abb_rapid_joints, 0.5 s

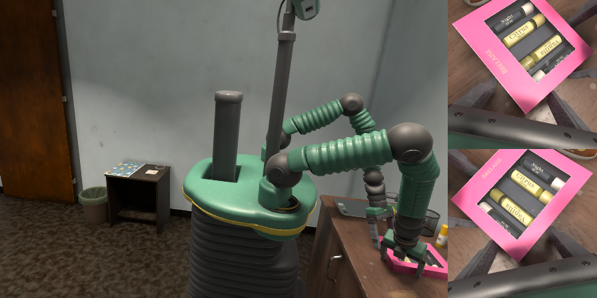R joints 27 57 35 113 101 -8 17, 520 -91 820, 27 32 -91, 78 -63 0, 96. L joints -6 50 4 110 85 14 52, 523 43 820, 25 -34 -91, -81 -59 0, 97. Torso joints 668. Base. Camera -17 -951 1453, -13 95 -30, 99 15 6
T_ROB_R: MoveAbsJ [26.8,57.2,35.4,112.9,101.3,-8.0,17.2], vmax, fine, tool0;
T_ROB_R: g_MoveTo 96.2;
T_ROB_L: MoveAbsJ [-6.0,50.4,4.1,110.1,85.2,14.3,51.6], vmax, fine, tool0;
T_ROB_L: g_MoveTo 97.1;
Set_torso [667.8];
Set_base [0.0,0.0,0.0];

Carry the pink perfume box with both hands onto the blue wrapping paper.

T_ROB_R: MoveAbsJ [37.2,52.9,49.0,118.0,109.7,-16.0,8.0], vmax, fine, tool0;
T_ROB_R: g_MoveTo 94.0;
T_ROB_L: MoveAbsJ [-11.2,39.7,-1.2,115.6,74.5,18.8,66.0], vmax, fine, tool0;
T_ROB_L: g_MoveTo 95.6;
Set_base [0.1,-0.2,0.0];
